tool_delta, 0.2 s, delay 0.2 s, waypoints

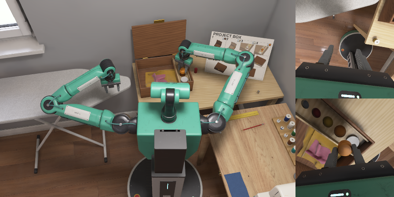R 202 1472 1283, 0 100 0, 85 -1 -53, 38. L -249 1375 1043, 0 100 0, 99 -1 16, 60. Base. Camera 2430, -2 82 58, 100 3 0

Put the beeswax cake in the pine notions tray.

R528488540500501499490 L500501500500501501500 B500500500
